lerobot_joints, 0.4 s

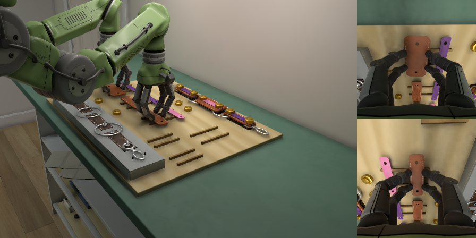R joints -22 -8 51 65 127 138 -30, 468 -38 36, 0 0 -100, -100 0 0, 19, tips 18 -17 147, 18 19 147, -18 19 146, -18 -16 147. L joints 4 -21 66 61 130 134 -55, 468 222 37, 0 0 -100, 100 -3 0, 37, tips 19 25 147, 18 -28 147, -18 -28 147, -18 28 147. Torso joints 705. Base. Camera -7 -791 442, 54 72 -43, 81 -59 2
{"right_j1.pos": -22.3, "right_j2.pos": -8.3, "right_j3.pos": 51.4, "right_j4.pos": 65.2, "right_j5.pos": 127.2, "right_j6.pos": 138.5, "right_j7.pos": -30.4, "right_grip.pos": 15, "right_thumb_x.pos": 18.5, "right_thumb_y.pos": -16.7, "right_thumb_z.pos": 146.5, "right_index_x.pos": 18.4, "right_index_y.pos": 18.6, "right_index_z.pos": 147.0, "right_middle_x.pos": -18.4, "right_middle_y.pos": 19.1, "right_middle_z.pos": 146.4, "right_ring_x.pos": -18.4, "right_ring_y.pos": -15.9, "right_ring_z.pos": 147.3, "left_j1.pos": 3.5, "left_j2.pos": -21.0, "left_j3.pos": 65.6, "left_j4.pos": 61.3, "left_j5.pos": 130.2, "left_j6.pos": 134.0, "left_j7.pos": -55.2, "left_grip.pos": 29, "left_thumb_x.pos": 18.6, "left_thumb_y.pos": 25.2, "left_thumb_z.pos": 146.9, "left_index_x.pos": 18.4, "left_index_y.pos": -27.7, "left_index_z.pos": 147.2, "left_middle_x.pos": -18.4, "left_middle_y.pos": -27.9, "left_middle_z.pos": 147.2, "left_ring_x.pos": -18.4, "left_ring_y.pos": 27.7, "left_ring_z.pos": 147.4, "t1.pos": 704.8, "forward.pos": 0.0, "left.pos": 0.0, "turn_left.pos": 0.0}

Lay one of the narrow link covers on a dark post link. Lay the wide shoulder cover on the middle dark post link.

{"right_j1.pos": -22.3, "right_j2.pos": -8.2, "right_j3.pos": 51.2, "right_j4.pos": 65.1, "right_j5.pos": 127.2, "right_j6.pos": 138.4, "right_j7.pos": -30.4, "right_grip.pos": 1, "right_thumb_x.pos": 18.5, "right_thumb_y.pos": -7.7, "right_thumb_z.pos": 143.5, "right_index_x.pos": 18.4, "right_index_y.pos": 5.6, "right_index_z.pos": 142.0, "right_middle_x.pos": -18.4, "right_middle_y.pos": 6.1, "right_middle_z.pos": 142.4, "right_ring_x.pos": -18.4, "right_ring_y.pos": -5.9, "right_ring_z.pos": 142.3, "left_j1.pos": 3.5, "left_j2.pos": -20.9, "left_j3.pos": 65.4, "left_j4.pos": 61.2, "left_j5.pos": 130.2, "left_j6.pos": 133.9, "left_j7.pos": -55.1, "left_grip.pos": 17, "left_thumb_x.pos": 18.6, "left_thumb_y.pos": 18.1, "left_thumb_z.pos": 145.0, "left_index_x.pos": 18.4, "left_index_y.pos": -15.8, "left_index_z.pos": 144.0, "left_middle_x.pos": -18.4, "left_middle_y.pos": -16.0, "left_middle_z.pos": 144.0, "left_ring_x.pos": -18.4, "left_ring_y.pos": 14.7, "left_ring_z.pos": 144.2, "t1.pos": 704.6, "forward.pos": 0.0, "left.pos": 0.0, "turn_left.pos": 0.0}
